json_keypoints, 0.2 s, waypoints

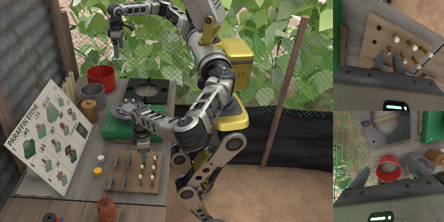R 423 -363 236, 0 0 -100, 19 98 0, 110. L 341 238 55, 0 0 -100, 1 100 0, 23. Base. Camera 363 1114 947, -10 -79 -60, -99 13 0
{"right": {"points": [423.2, -363.5, 356.0, 411.0, -426.9, 235.8, 435.6, -299.3, 236.2]}, "left": {"points": [340.7, 237.8, 175.2, 341.3, 259.9, 55.2, 341.0, 216.5, 55.1]}, "base": [0.0, 0.0, 0.000]}

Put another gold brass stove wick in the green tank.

{"left": {"points": [341.9, 238.2, 175.1, 341.6, 254.9, 55.1, 341.5, 221.7, 55.1]}}
